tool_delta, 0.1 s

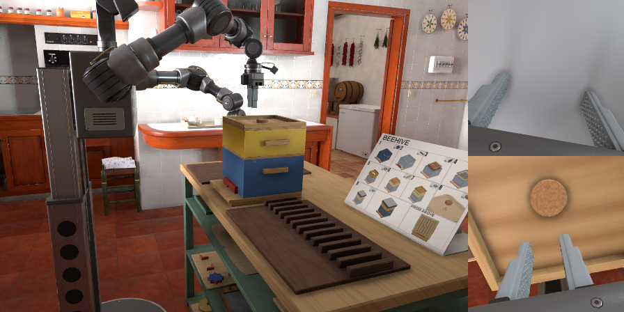R 73 109 1343, 0 100 0, 34 0 -94, 30. L 86 393 1686, 34 93 13, 34 0 -94, 80. Base. Camera 470, 0 23 97, 100 -1 0

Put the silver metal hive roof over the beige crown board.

R482493497500500500477 L452492494500491500501 B500500500
